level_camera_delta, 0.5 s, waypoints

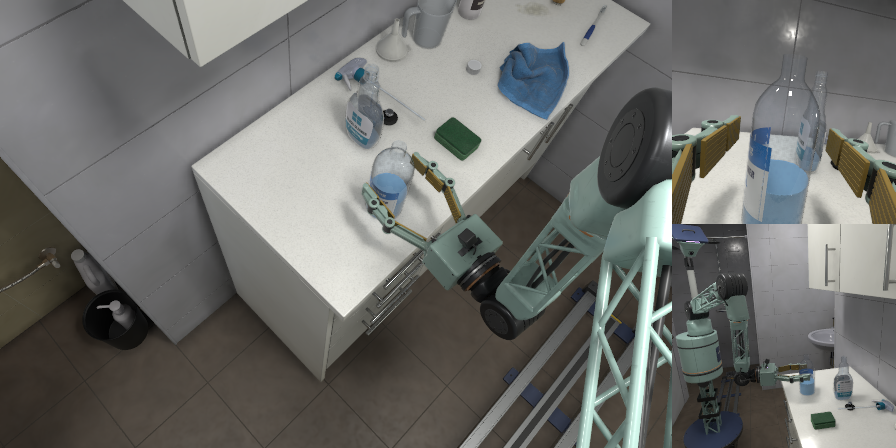R 161 875 561, -59 -1 80, 80 0 59, 118. Camera 1001, 4 89 46, 100 -5 0

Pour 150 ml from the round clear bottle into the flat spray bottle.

R493500509499501499455
